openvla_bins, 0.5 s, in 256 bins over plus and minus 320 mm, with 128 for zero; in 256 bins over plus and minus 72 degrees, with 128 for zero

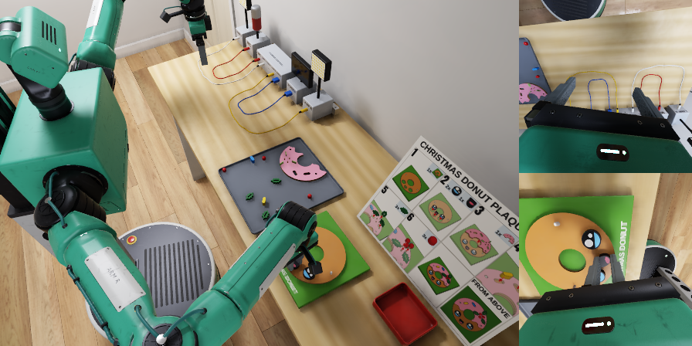R 92 237 949, 5 63 77, -81 48 -34, 18. L -193 -410 1211, 6 63 77, -21 -75 63, 110. Base. Camera 925, -6 -63 -77

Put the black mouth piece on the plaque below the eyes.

128 129 129 128 128 128 22 128 128 128 128 128 128 255 128 128 128
